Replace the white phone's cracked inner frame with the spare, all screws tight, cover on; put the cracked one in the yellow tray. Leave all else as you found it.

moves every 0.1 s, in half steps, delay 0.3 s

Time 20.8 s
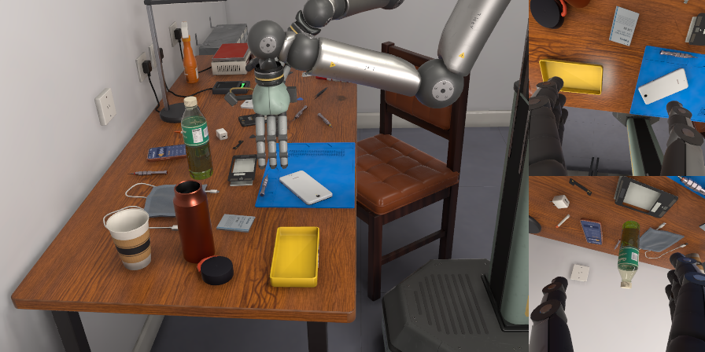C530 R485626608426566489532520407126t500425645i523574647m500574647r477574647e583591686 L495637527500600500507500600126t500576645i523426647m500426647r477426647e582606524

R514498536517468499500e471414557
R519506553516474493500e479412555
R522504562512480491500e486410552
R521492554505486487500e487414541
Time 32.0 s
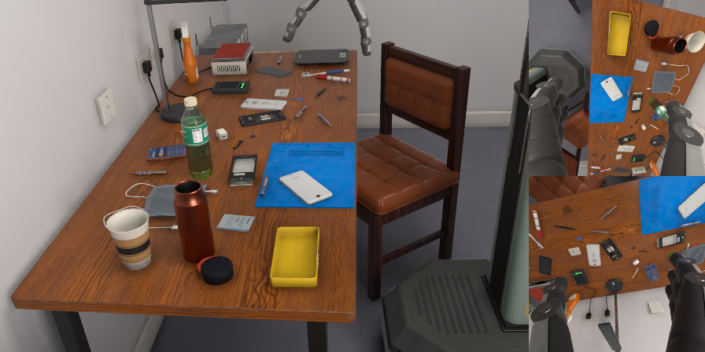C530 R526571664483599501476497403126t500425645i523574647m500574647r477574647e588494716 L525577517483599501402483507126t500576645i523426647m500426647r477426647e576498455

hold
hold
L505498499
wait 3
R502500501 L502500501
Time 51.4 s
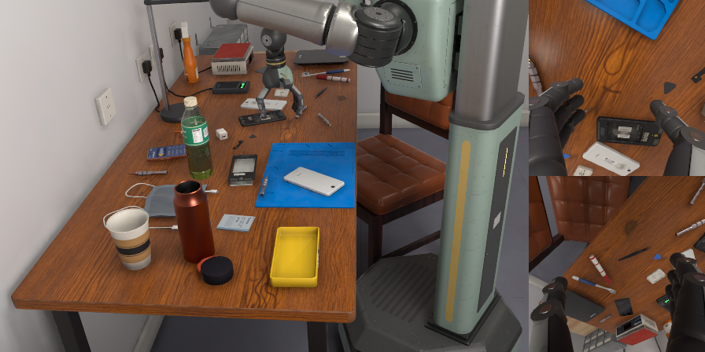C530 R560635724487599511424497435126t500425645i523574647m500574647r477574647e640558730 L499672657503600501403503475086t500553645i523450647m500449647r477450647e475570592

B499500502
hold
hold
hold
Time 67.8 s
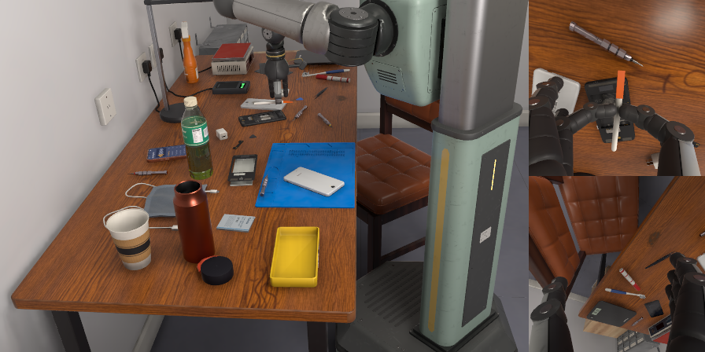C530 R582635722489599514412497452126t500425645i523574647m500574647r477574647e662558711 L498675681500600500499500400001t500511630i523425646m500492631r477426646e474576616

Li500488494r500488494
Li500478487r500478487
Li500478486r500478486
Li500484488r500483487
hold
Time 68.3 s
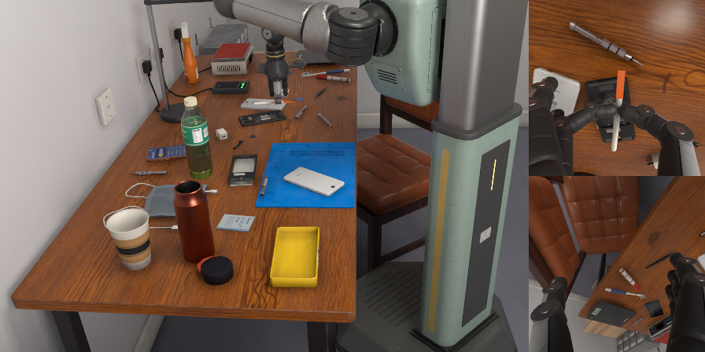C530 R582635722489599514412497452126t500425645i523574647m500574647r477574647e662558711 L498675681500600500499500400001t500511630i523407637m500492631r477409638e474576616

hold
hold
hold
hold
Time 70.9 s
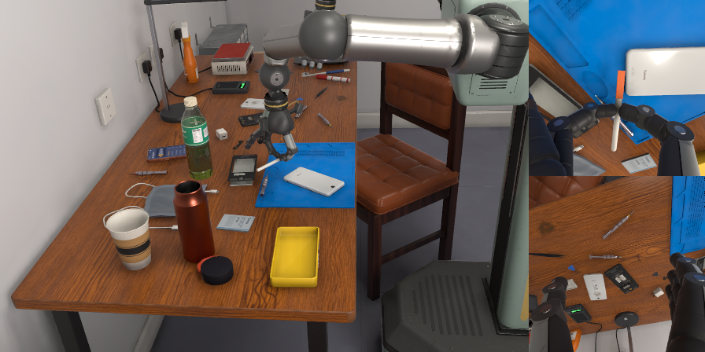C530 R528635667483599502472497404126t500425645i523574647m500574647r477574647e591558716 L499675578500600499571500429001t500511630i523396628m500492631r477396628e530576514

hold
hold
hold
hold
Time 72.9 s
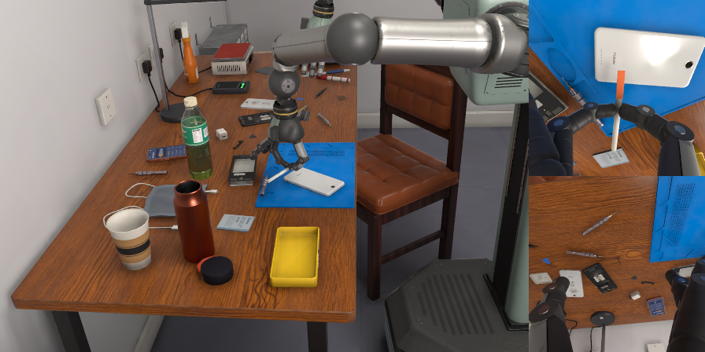C530 R526639654477597499491497400120t500430645i523599633m500568647r477599633e586556713 L502675569499600498576500434001t500511630i523396628m500492631r477396628e537575511

R509534433495466520500t500507499m500489499e476528497 L491502495497500505500
R509534433493466519500t500506499m500489499 L491502495495500504500
R509534433494466518500t500506500m500489500 L490502494495500504500
R509534433494466518500t500507500m500490500 L492504493495500504500
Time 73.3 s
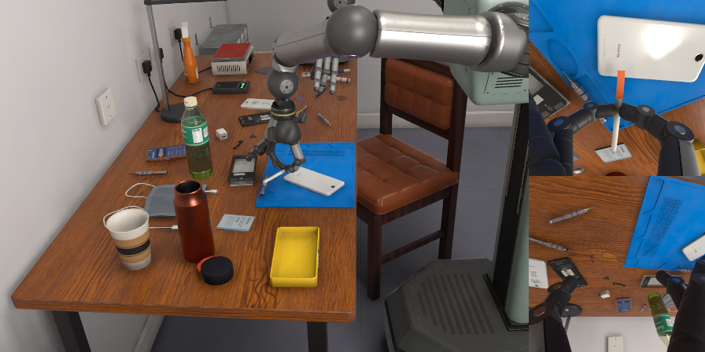C530 R527648638463592489520496402094t500441645i523598633m500553647r477598633e580560711 L499676568495600495576500434001t500511630i523396628m500492631r477396628e537573513

R507534434492466518500t500508500m500489500 L492504493495500504500
R507534434490466517500t500509500m500489500 L491502495497500505500
R508534435488466516500t500509499m500488500e486546503 L491500495498500503500
R508534435486464515500t500509500m500488500 L493502496496500502500
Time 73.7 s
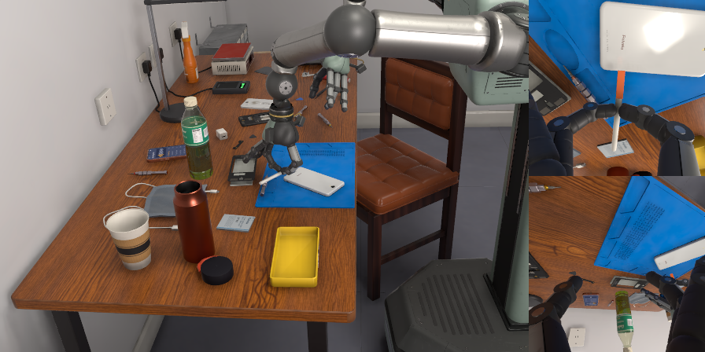C530 R528655623456586474545496411074t500448645i523598633m500541646r477598633e574566710 L496677566492599491575500434001t500511630i523396628m500492631r477396628e536573516

R506534436487464513500t500509500m500488500 L495504497495500504500
R506534436487466513500t500509500m500488500 L497504498
R503534439487470513500t500510500m500488500 L498504496496500502500
R496532456490482508500t500511500m500490500 L498504496496500502500
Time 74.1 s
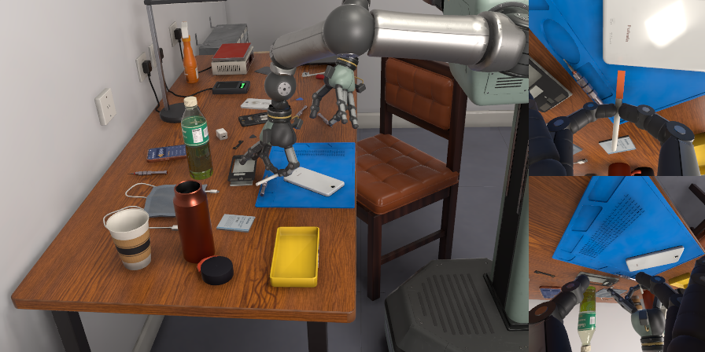C530 R529662610456580458564495424054t500457645i523598633m500528647r477598633e571577710 L495678566490599489575500434001t500511630i523396628m500492631r477396628e536574517

R489530472t500512500m500495500 L499504497496500502500
R486528480t500512500m500496500e476512479 L501504498496500502500
R486528480t500512500e475510476 L501506498496500502500
R486528480t500512500e477516477 L499504497496500502500
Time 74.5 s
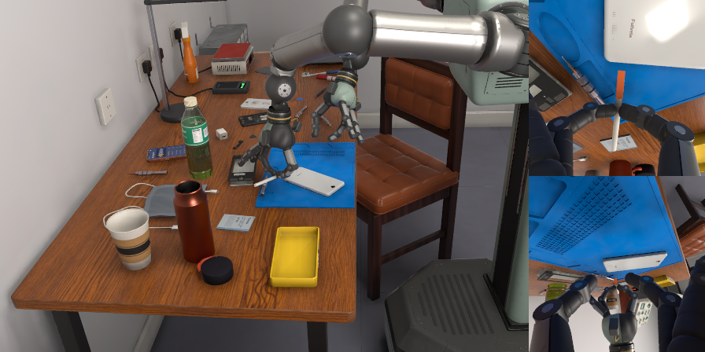C530 R528669600458574447575495434031t500468645i523598633m500517647r477598633e568586708 L494679565488598486576500434001t500511630i523396628m500492631r477396628e536574519

R488528481t500510497i500503498m500484494r500503498e479524481 L499504497496500502500
R485528482t500501500i500504496m500499500r500504496e478518478 L499504497496500502500
R485528482t500502500m500503501e480520479 L499504497496500502500
R486528480t500501501 L499504497
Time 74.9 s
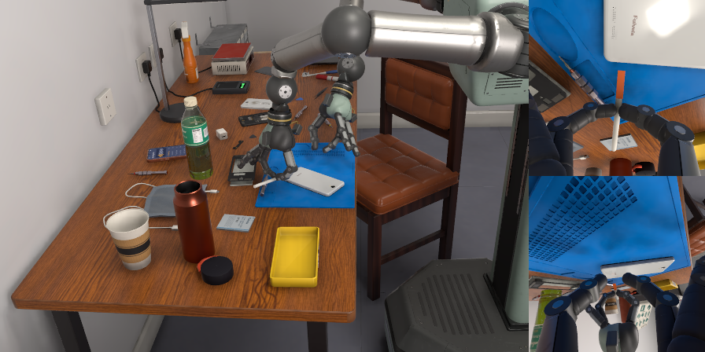C530 R524677596459574447575495434008t500482644i523600632m500508644r477600632e563590704 L493680565487598483576499434001t500511630i523396628m500492631r477396628e536575521

R488526481 L499504497496500502500
R493514489
R499502497
L503498499
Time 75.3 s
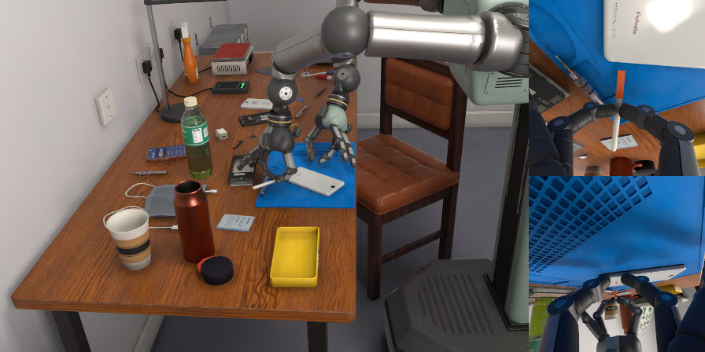C530 R521683592459574447575495434013t500483645i523602629m500514646r477602629e559594699 L492682565485597480576498434001t500511630i523396628m500492631r477396628e535576523

hold
hold
hold
hold
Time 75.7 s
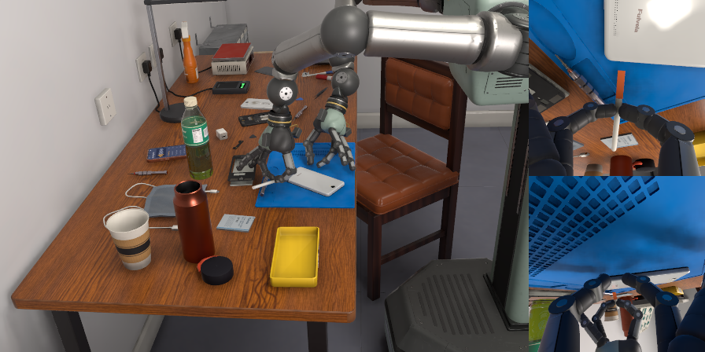C530 R521683592459574447575495434013t500483645i523602629m500514647r477602629e558594699 L492682565485597480576498435001t500511630i523396628m500492631r477396628e535576524

R504496498
hold
R501498498
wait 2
R499500497
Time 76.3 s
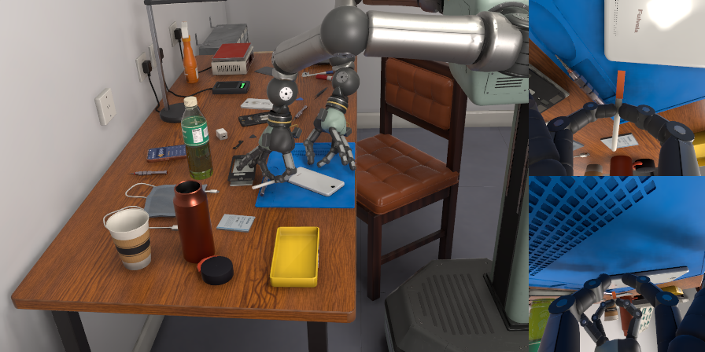C530 R521682592458574447575495434013t500483645i523602629m500514647r477602629e558594699 L492682565485597480576498435001t500511630i523396628m500492631r477396628e535576524

R498502496 L503500499
R494502494 L503502499499500502500
R494502494 L503502502
R494502494502498501500 L503500502499500502500
R494502494 L503500502
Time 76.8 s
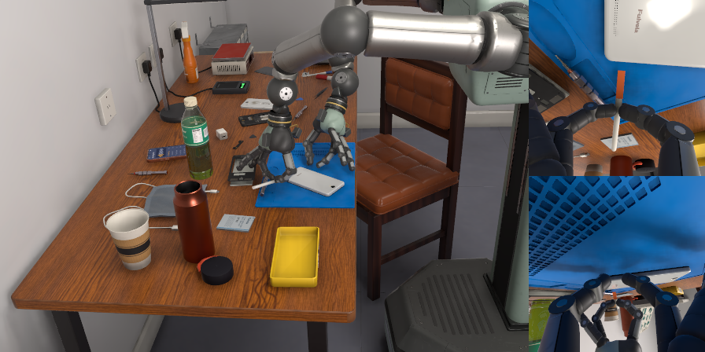C530 R520683591459574447575495434013t500483645i523602629m500514647r477602629e558595698 L492682565485597480576499435001t500511630i523396628m500492631r477396628e535576524

R492502493500500500500 L503500499499500502500
R494502494 L503502499
R495504492 L502502501499500502500
R497504493 L502500501
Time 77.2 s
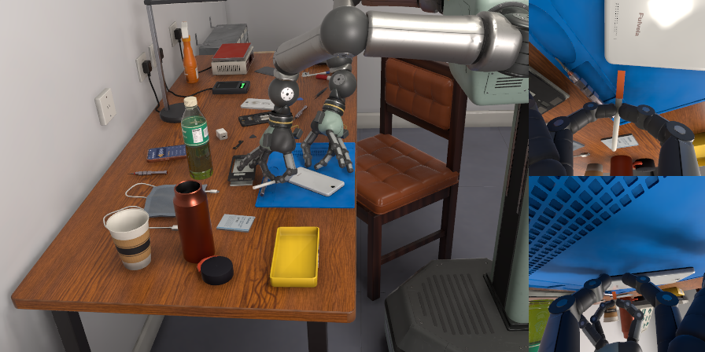C530 R518683590459574447575495434012t500484645i523602629m500514647r477602629e557595697 L493682566484596479576499435001t500511630i523396628m500492631r477396628e535576525

R499504495 L503500499
R499506495t500498501 L503500499
R499506495
Rt500497502
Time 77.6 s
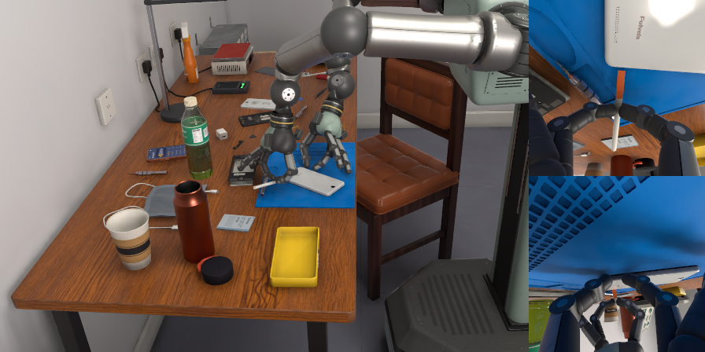C530 R517684590459574447575495434011t500485644i523602629m500514647r477602629e556595696 L493683566483596479576499435001t500511630i523396628m500492631r477396628e535577525

hold
Rt500496502
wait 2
Rt500495502 L503500499499500502500
Rt500495503 L504500500
L504502500
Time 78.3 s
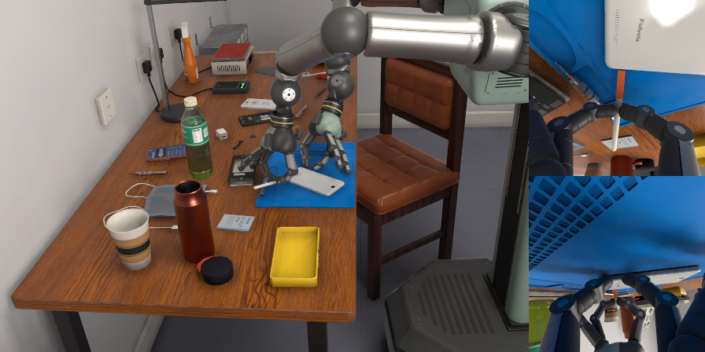C530 R517684590458574447575495434011t500486644i523602629m500514647r477602629e556595695 L493683566483596479576499435001t500511630i523396628m500492631r477396628e535577525

Rt500494503 L504502500
L503502502
L505502503
Rt500494502 L506504506
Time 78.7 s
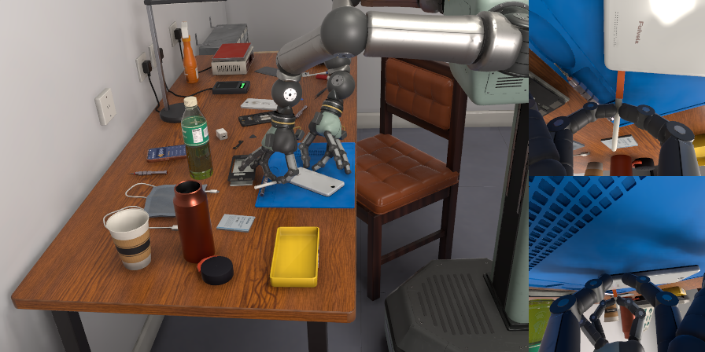C530 R517683590458574447575495434011t500485645i523602629m500514647r477602629e556595696 L494683566482596478576499435001t500511630i523396628m500492631r477396628e535577526

hold
Rt500493502 L505500503
L507500504
hold
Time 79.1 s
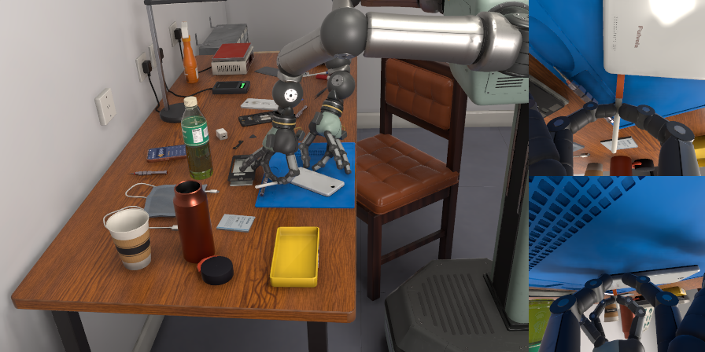C530 R517683589458574447575495434011t500485645i523602629m500514647r477602629e556595695 L494684567482596478576499435001t500511630i523396628m500492631r477396628e535577526

L504502505
Rt500493503
hold
hold
L506498506499500502500
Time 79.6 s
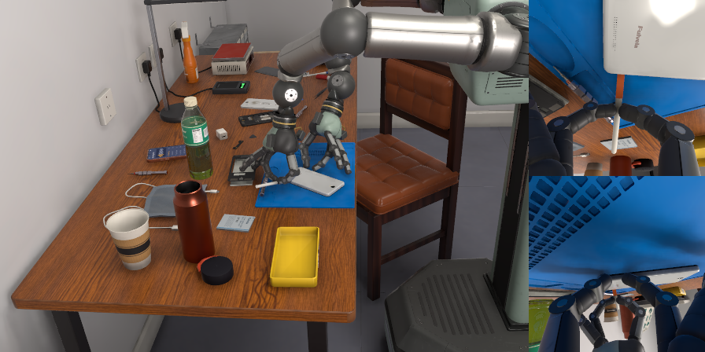C530 R517683589458574447575495434012t500484645i523602629m500514647r477602629e556595695 L494684567482596478576499435001t500511630i523396628m500492631r477396628e535577526

L506496506495500504500
L508496507495500504500
L506496506494500506500
L505494503494500506500
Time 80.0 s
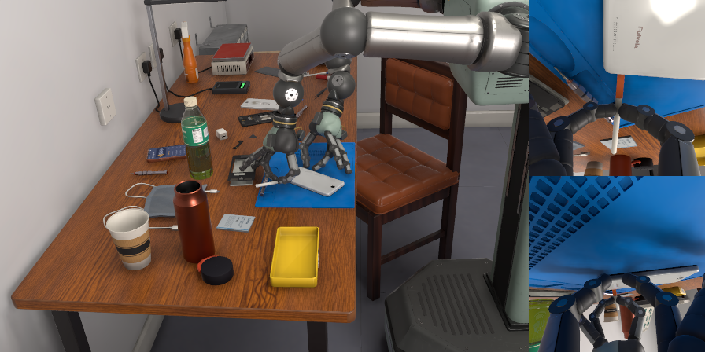C530 R517683589458574447575495434012t500484645i523602629m500514647r477602629e556595696 L494683567480595476576499435001t500511630i523396628m500492631r477396628e535577528

L504494505494500506500
L502494504492500505500
L503494502492500505500
L503494502494500506500
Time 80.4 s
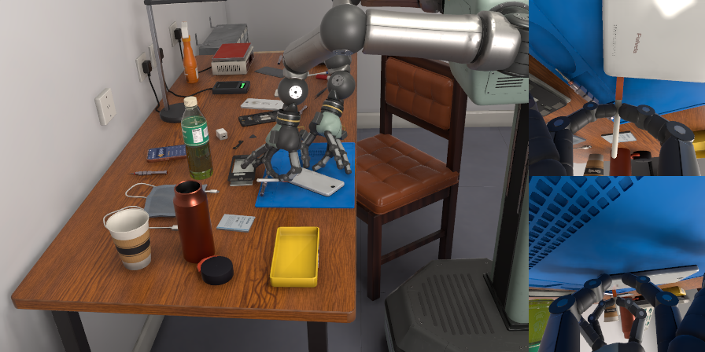C530 R517683589458574447575495434012t500484645i523602629m500514647r477602629e556595695 L495682568476593471576499435001t500511630i523396628m500492631r477396628e535577531

L503496502494500506500
L503496499
Rt500493502
hold
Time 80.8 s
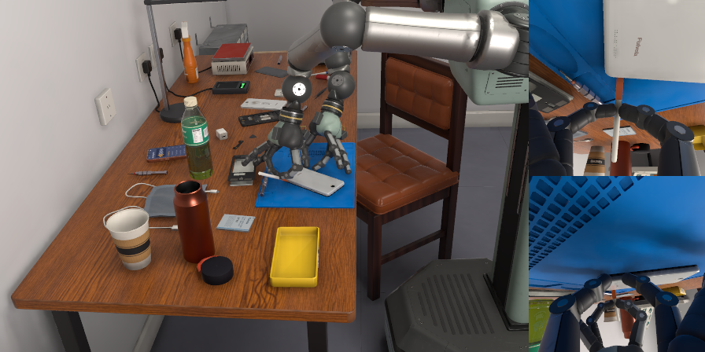C530 R517683589458574447575495434012t500484645i523602629m500514647r477602629e556595695 L495681569473591467576499435001t500511630i523396628m500492631r477396628e536576535

hold
L501500498
Rt500492503
L501502498e501496505
hold
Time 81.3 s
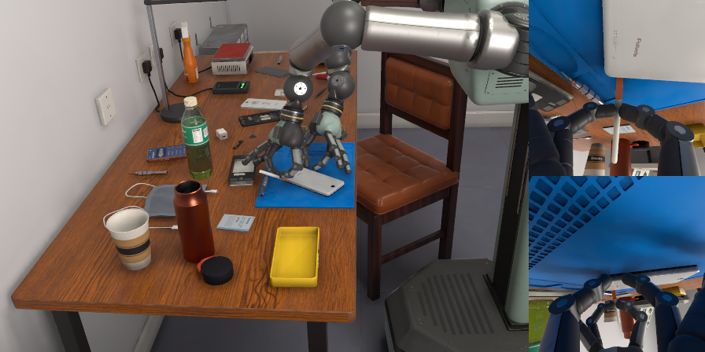C530 R517683589458574447575495434012t500484645i523602629m500514647r477602629e556595695 L495681569473590467576499435001t500511630i523396628m500492631r477396628e536576535

L501500498
hold
Rt500493502
hold
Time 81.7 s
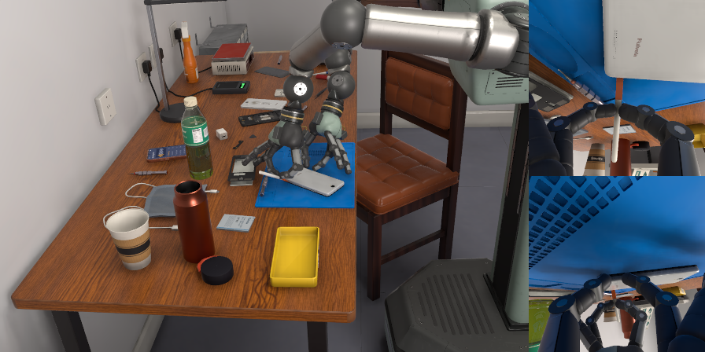C530 R517683589458574447575495434013t500484645i523602629m500514647r477602629e556595695 L495681569473590467576499435001t500511630i523396628m500492631r477396628e536576536

R498506499 L499502495503500499500
R500504500 L495504492504500498500
R502502501t500494503 L494502490505500496500
R504500505 L493500489506500494500
R507496509 L493498489509500496500
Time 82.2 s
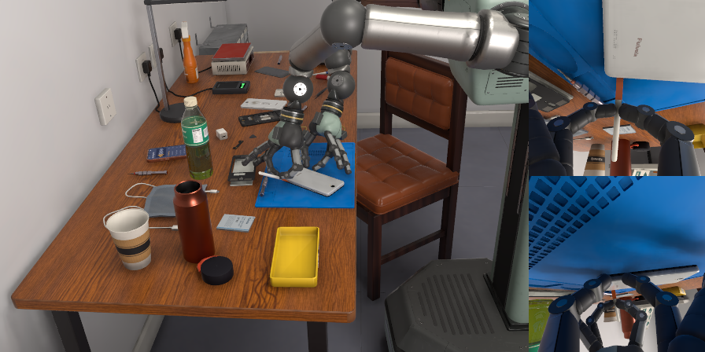C530 R517683589459574447575495434013t500484645i523602629m500514647r477602629e556595695 L495682568473591468576499435001t500511630i523396628m500492631r477396628e536576534

R509494512t500496501 L494496487511500497500
R512486514 L491490483511500493500
R517478515t500503499 L490486482512500491500
R511484509t500505498 L493490489509500493500
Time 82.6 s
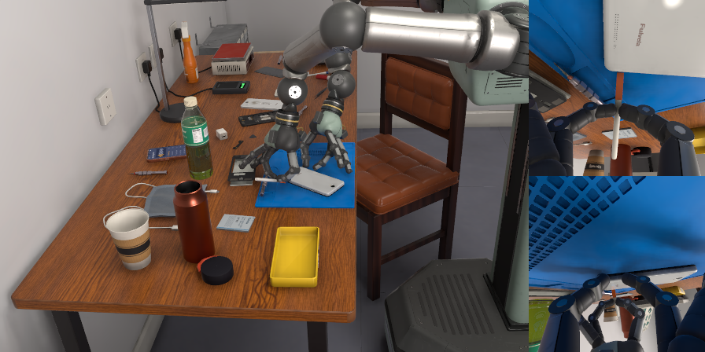C530 R518683590459574447575495434016t500480647i523602629m500514647r477602629e557595697 L493682566477593473576500435001t500511630i523396628m500492631r477396628e536575528

R505494503
hold
hold
R501498498 L503498499
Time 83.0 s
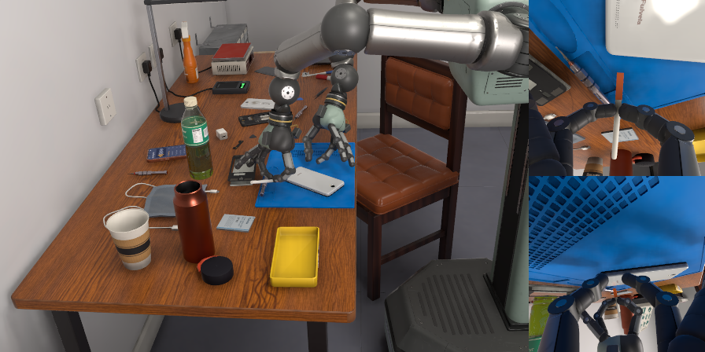C530 R521680593459574447575495434015t500482646i523602629m500514647r477602629e560593700 L491680564481596479576501435001t500511630i523396628m500492631r477396628e536575523

hold
hold
L503496499
hold
hold
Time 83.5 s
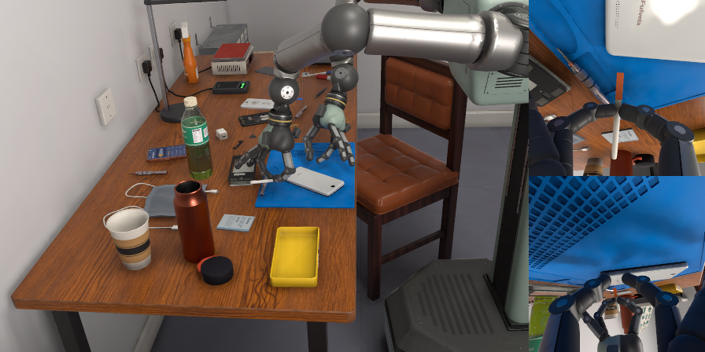C530 R520680593459574447575495434013t500483645i523602629m500514647r477602629e560593700 L491680564482596479576500435001t500511630i523396628m500492631r477396628e536575523

hold
R513474510e507478511 L504488477504500498500t500496498i500502501m500504498r500501502
R523450523 L505476456509500493500t500495497i500505504m500506497r500504503
R529440529 L506470447511500493500i500506505r500506505
R527442532504498498500 L506474450510500492500i500506505r500506505
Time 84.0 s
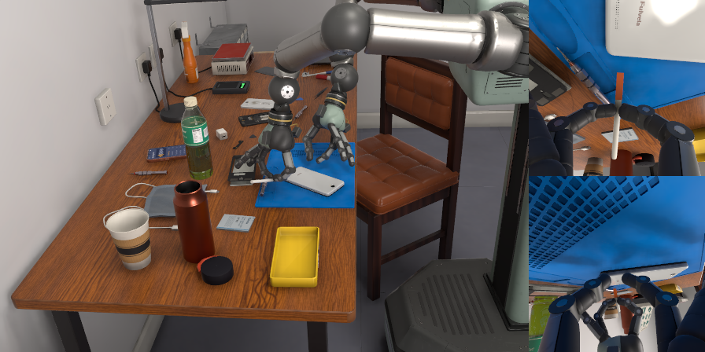C530 R521680593459574447575495434013t500483645i523602629m500514647r477602629e560591701 L492680564482596479576500435001t500511630i523397628m500492631r477396628e536574521

R515448549512490495500 L505486456507500492500i500506505r500505504
R503454569521482492500 L501496463506500494500i500506505r500505504
R498456578527478490500e535438519 L502500466506500494500i500507505r500506504
R497454580529476490500e531440514 L504498465506500494500i500504503r500506504
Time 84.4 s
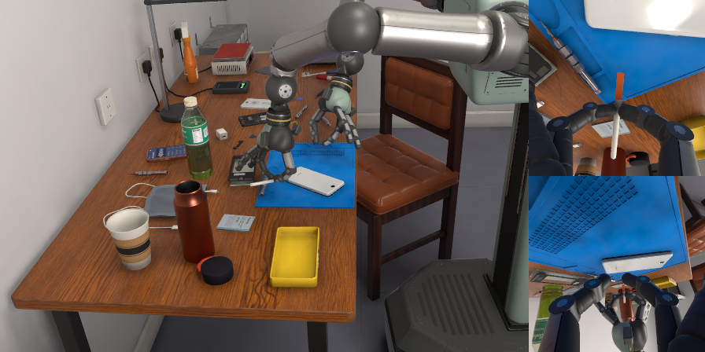C530 R526667601460576448576496436013t500483645i523602629m500514647r477602629e569582709 L492674553487598486576501435002t500511630i523403634m500492632r477402633e538571507

R498454578528476491500e526450506 L505498464505500496500i500501500r500505504
R498454578529476494500e524452503 L504500465505500496500i500501500r500504503
R498456578531476495500 L503506467505500496500r500504503e509504473
R498456578531476495500 L502512469507500497500i500504502e508502479
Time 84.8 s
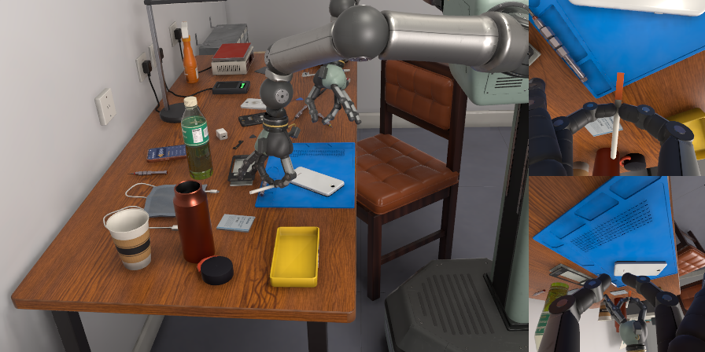C530 R526656620475588460587502451013t500483645i523602629m500514647r477602629e577570713 L493674545492599491576500435002t500511630i523410639m500492632r477409638e541571499

R498454578532476498500 L502518473507500497500e505512480
R501456577531476500500 L504522474505500496500e503518483
R501456577530474501500 L504524474505500496500
R500456579531474502500 L504524474505500496500
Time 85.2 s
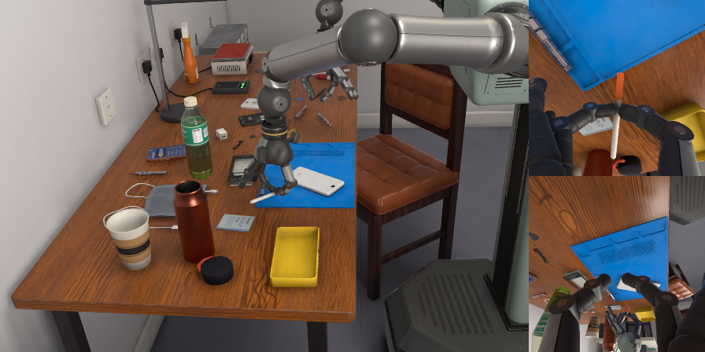C530 R526647638483596476594509468013t500483645i523602629m500514647r477602629e582562713 L493677539495600495576501435002t500511630i523413640m500492632r477413641e542572494

R500456579530476504500 L504524474505500496500
R501460573527478505500 L504522474505500496500
R501474545519486504500 L503512483
hold
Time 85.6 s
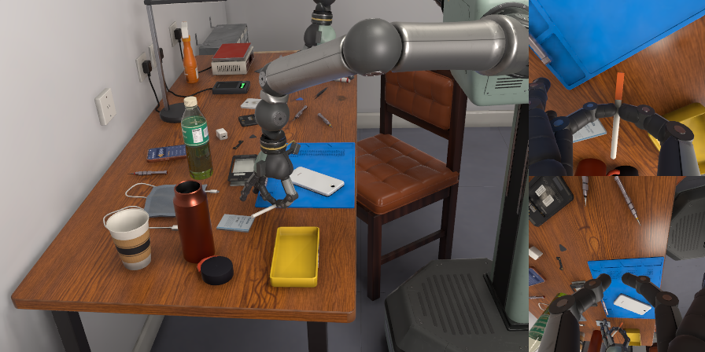C530 R526639653484598492598514486013t500483645i523602629m500514647r477602629e587556713 L493682534498600498576500434002t500511630i523414641m500492632r477413641e543576490

R502498501
hold
hold
hold
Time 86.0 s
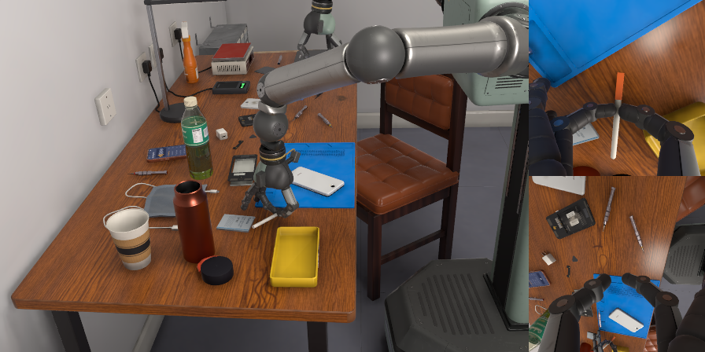C530 R526635661483598501598517496013t500483645i523602629m500514647r477602629e588554713 L493684531499600500575500434002t500511630i523414641m500492632r477413641e544577488

Lt500496498i500494496m500507496r500494496
hold
Li500494496r500494496
Li500494496r500494496
Li500494496r500494496
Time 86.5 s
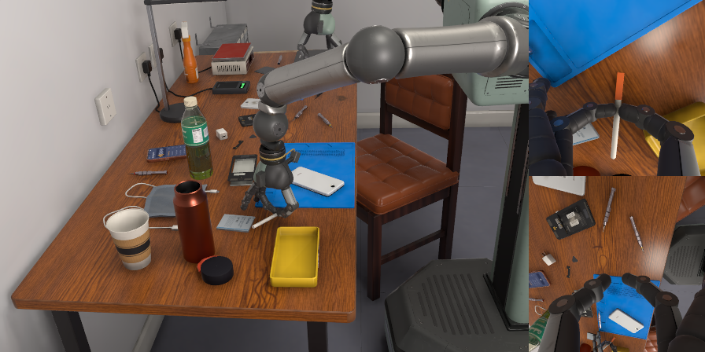C530 R526635661483598501598517496013t500483645i523602629m500514647r477602629e588554713 L493684531499600500576500434002t500511630i523410638m500492632r477409638e544577488

Li500494496r500495496
Li500494496r500498498
hold
hold
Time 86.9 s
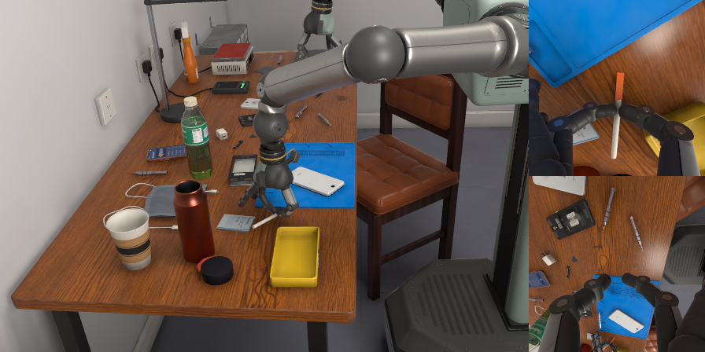C530 R526635661483598501598517496013t500483645i523602629m500514647r477602629e588554713 L493684531499600500576500434002t500511630i523404634m500492632r477403634e544577488

L502510501
L502518501
L502514501501498498500
L502506501
